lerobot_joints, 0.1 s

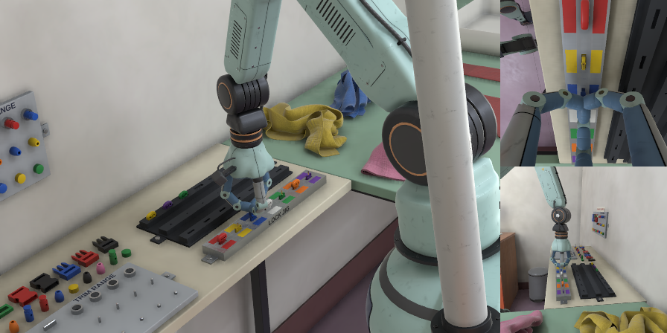R joints 30 35 117 11 21 7, 354 -218 37, 0 0 -100, 69 -72 0, 0, tips 0 -6 131, 6 3 131, -5 3 131. Torso joints 277. Base. Camera -176 1067 855, 34 -82 -46, -94 -34 -7
{"j1.pos": 29.6, "j2.pos": 34.9, "j3.pos": 117.2, "j4.pos": 10.7, "j5.pos": 21.2, "j6.pos": 6.8, "grip.pos": 0, "thumb_x.pos": 0.0, "thumb_y.pos": -6.3, "thumb_z.pos": 130.7, "index_x.pos": 5.7, "index_y.pos": 2.7, "index_z.pos": 131.2, "middle_x.pos": -5.1, "middle_y.pos": 3.1, "middle_z.pos": 131.1, "t1.pos": 276.5, "forward.pos": 0.0, "left.pos": 0.0, "turn_left.pos": 0.0}

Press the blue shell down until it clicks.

{"j1.pos": 29.5, "j2.pos": 34.8, "j3.pos": 117.4, "j4.pos": 10.5, "j5.pos": 21.4, "j6.pos": 7.1, "grip.pos": 13, "thumb_x.pos": 0.0, "thumb_y.pos": 11.3, "thumb_z.pos": 116.7, "index_x.pos": -18.5, "index_y.pos": -10.6, "index_z.pos": 107.5, "middle_x.pos": 18.0, "middle_y.pos": -10.8, "middle_z.pos": 107.3, "t1.pos": 276.4, "forward.pos": -0.1, "left.pos": 0.0, "turn_left.pos": 0.0}
